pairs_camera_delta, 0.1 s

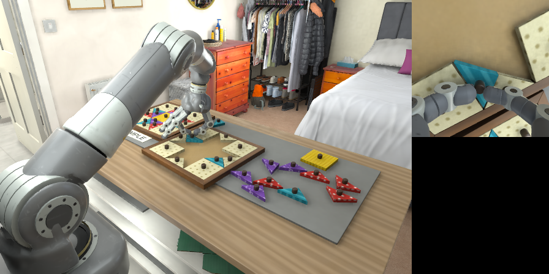R -54 -11 1136, -15 90 40, -95 -2 -31, 8, tips 0 -17 158, 30 114 165, 0 14 160, -30 114 166. Base. Camera 533, -1 -90 -44

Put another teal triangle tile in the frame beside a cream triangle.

position x=+0 y=-1 z=+1 grip=-4 thumb thumb_x=+0 thumb_y=+2 thumb_z=-1 index index_x=+0 index_y=+0 index_z=+0 middle middle_x=+0 middle_y=-2 middle_z=-1 ring ring_x=+0 ring_y=+0 ring_z=+0 | base forward=+0 left=+0 turn_left=+0.0
